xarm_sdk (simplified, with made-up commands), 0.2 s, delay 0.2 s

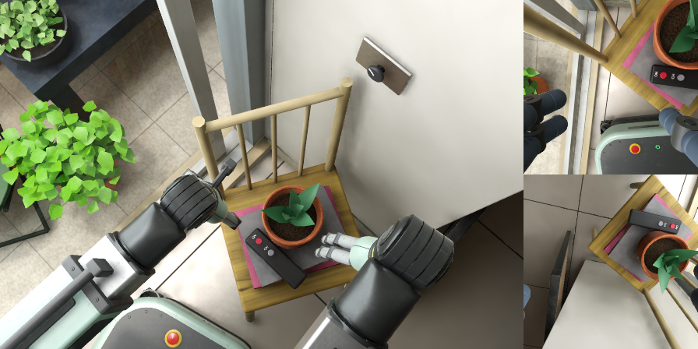R 529 -246 913, 0 0 -100, 0 100 0, 126, tips 0 -75 146, 12 74 147, -12 74 147. L 526 45 790, 21 9 -97, -19 -97 -13, 74, tips 0 48 146, 12 -43 147, -12 -43 147. Camera 404 -133 1657, 23 13 -96, 48 -88 0
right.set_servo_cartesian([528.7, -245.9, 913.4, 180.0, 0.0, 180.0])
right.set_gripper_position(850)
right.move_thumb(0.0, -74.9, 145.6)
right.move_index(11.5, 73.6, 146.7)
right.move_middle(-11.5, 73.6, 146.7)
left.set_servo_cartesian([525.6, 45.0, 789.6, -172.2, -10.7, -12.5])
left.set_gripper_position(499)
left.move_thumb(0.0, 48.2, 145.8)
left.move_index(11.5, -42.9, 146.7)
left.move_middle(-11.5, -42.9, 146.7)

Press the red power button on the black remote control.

right.set_servo_cartesian([528.9, -245.8, 913.3, 180.0, 0.0, 180.0])
left.set_servo_cartesian([514.0, -5.7, 704.5, -166.3, -17.0, -22.1])
left.set_gripper_position(441)
left.move_thumb(0.0, 42.8, 145.8)
left.move_index(11.5, -40.7, 146.6)
left.move_middle(-11.5, -40.7, 146.6)
